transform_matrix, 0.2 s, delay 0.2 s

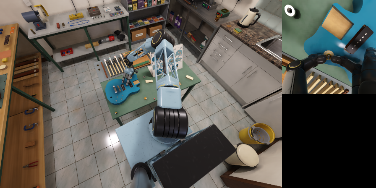R 790 -113 55, -1 3 -100, -50 86 3, 11, tips 0 -19 158, 30 117 164, 0 15 160, -30 116 164. Camera -2 172 1117, 43 -23 -87, -48 -88 0
matrix: -0.864 -0.504 -0.007 0.790 -0.504 0.863 0.032 -0.113 -0.010 0.031 -0.999 0.055; gripper: 0.011; thumb: 0.000 -0.019 0.158; index: 0.030 0.117 0.164; middle: 0.000 0.015 0.160; ring: -0.030 0.116 0.164

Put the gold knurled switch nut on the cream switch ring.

matrix: -0.970 -0.241 -0.006 0.790 -0.241 0.968 0.071 -0.113 -0.012 0.070 -0.997 0.054; gripper: 0.009; thumb: 0.000 -0.019 0.157; index: 0.030 0.119 0.162; middle: 0.000 0.013 0.159; ring: -0.030 0.115 0.165
